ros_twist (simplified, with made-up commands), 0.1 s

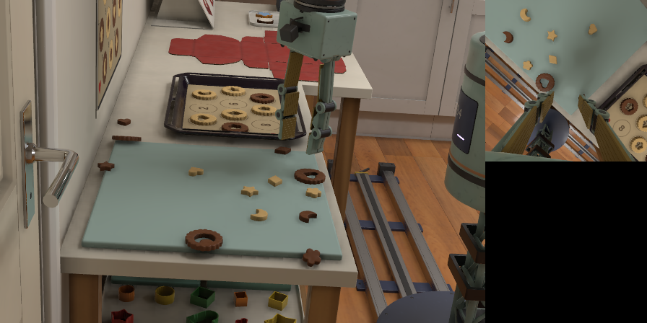R 511 231 870, 2 -2 -100, 60 -80 3, 67. Camera 685 1638 1399, -4 -92 -39, -100 2 7

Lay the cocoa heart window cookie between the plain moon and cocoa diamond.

twist: {linear: {x: -0.028, y: 0.176, z: -0.019}, angular: {x: -0.03, y: -0.02, z: 0.13}}
gripper: {position: 0.067}
